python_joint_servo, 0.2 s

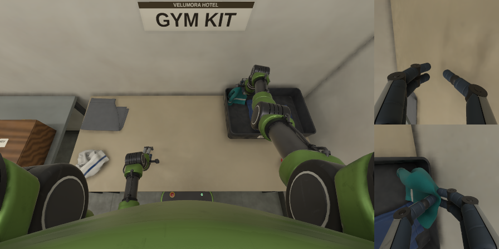R joints 14 43 34 1 -75 -14, 771 -363 210, 66 1 -75, 75 0 66, 0, tips 0 -8 144, 12 9 146, -12 8 145. L joints 6 -25 96 3 -70 -11, 368 226 72, 67 -7 -74, -74 1 -67, 24, tips 0 21 145, 12 -20 146, -12 -20 146. Torso joints 844. Base. Head 0 64. Camera 96 -1 1028, 44 0 -90, 0 -100 0
right.servo_j([0.238, 0.756, 0.588, 0.012, -1.318, -0.247])
right.gripper.move(0.000)
right.move_thumb(0.000, -0.008, 0.144)
right.move_index(0.012, 0.009, 0.146)
right.move_middle(-0.012, 0.008, 0.145)
left.servo_j([0.113, -0.432, 1.681, 0.059, -1.219, -0.184])
left.gripper.move(0.024)
left.move_thumb(0.000, 0.021, 0.145)
left.move_index(0.012, -0.020, 0.146)
left.move_middle(-0.012, -0.020, 0.146)
torso.move(0.844)
base.move(0.000, 0.000, 0.000)
head.move(-0.001, 1.117)

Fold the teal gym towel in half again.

right.servo_j([0.250, 0.705, 0.645, 0.013, -1.342, -0.267])
right.move_thumb(0.000, 0.020, 0.126)
right.move_index(0.012, -0.013, 0.134)
right.move_middle(-0.012, -0.015, 0.133)
left.move_thumb(0.000, 0.022, 0.145)
left.move_index(0.012, -0.020, 0.147)
left.move_middle(-0.012, -0.021, 0.146)
